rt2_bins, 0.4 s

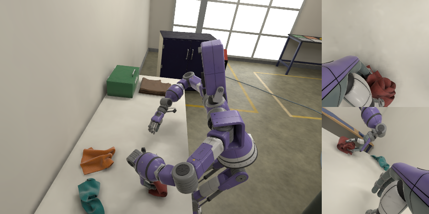R 401 -120 83, 15 31 -94, 40 85 34, 36, tips 15 21 124, 21 72 125, 4 72 125, -13 72 122. L 351 263 48, -90 0 -45, -45 0 90, 18, tips 16 -29 124, 21 -62 126, 4 -63 125, -12 -58 122. Base. Camera 387 968 991, -1 -84 -54, -99 -5 9

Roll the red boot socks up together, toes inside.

0 128 128 128 128 128 128 158 128 128 128 128 128 128 128 128 128 128 128 128 127 128 127 128 129 128 202 128 130 129 128 126 128 128 126 129 127 126 128 128 128 128
